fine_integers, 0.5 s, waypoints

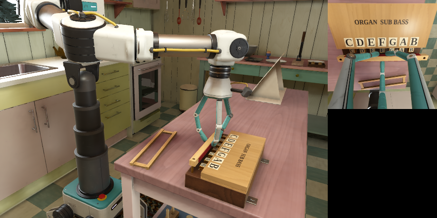R 642 -118 86, -1 -3 -100, -55 -83 3, 25, tips 0 -18 199, 16 8 199, -18 11 200. Base. Camera 804 -779 438, -42 84 -35, 89 45 1
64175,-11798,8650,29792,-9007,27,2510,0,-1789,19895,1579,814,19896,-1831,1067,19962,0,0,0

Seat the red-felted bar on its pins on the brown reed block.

64109,-11843,7373,29814,-8994,9,2366,0,-1837,19883,1547,937,19910,-1647,867,19857,10,2,0
